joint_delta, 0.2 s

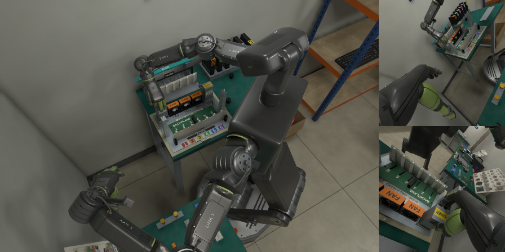R joints 88 3 -113 40 -39 89 64, 505 -23 92, -1 0 -100, -83 56 0, 34, tips 14 21 124, 25 70 126, 5 70 125, -10 43 56, -22 42 51. L joints 134 97 -114 98 -61 89 127, 346 448 270, -1 -1 -100, -49 87 -1, 96, tips 15 12 123, 21 -106 124, 4 -106 125, -13 -107 122, -28 -104 102. Torso joints 463. Base. Camera -20 566 1136, 28 -45 -85, -87 -49 -2

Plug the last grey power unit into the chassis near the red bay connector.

R491496498489497498493485t504532489i497483495m499485494r500500500l500500500 L500500500501500500500500 B500500500
